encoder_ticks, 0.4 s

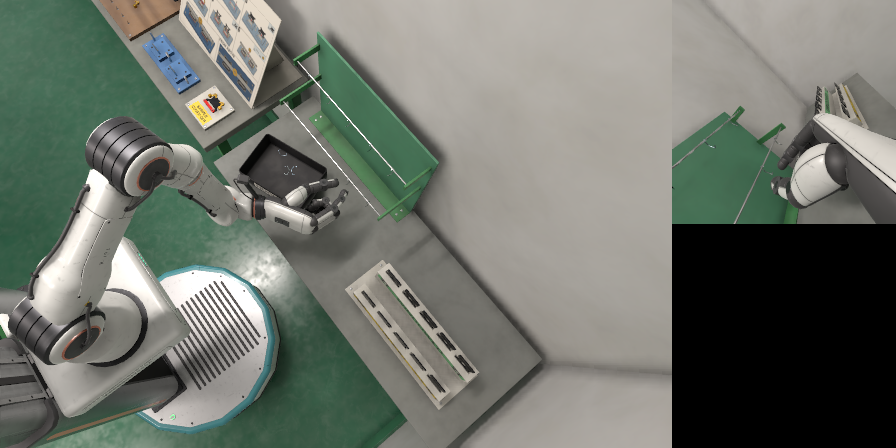R joints -15 53 123 83 -97 111, 680 -35 164, 99 -1 -15, -1 -100 0, 4, tips 21 48 177, 23 84 179, 9 62 105, -14 57 94, -31 55 85. Torso joints 578. Base. Camera 434 -340 1186, 18 22 -96, 79 -61 0
1873,2649,3444,2994,945,3308,4,21,48,177,23,84,179,9,62,105,-14,57,94,-31,55,85,578,0,0,2048

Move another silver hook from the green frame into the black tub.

1888,2654,3408,2971,972,3272,4,22,48,177,22,85,179,9,62,104,-14,57,94,-30,56,84,578,0,0,2048
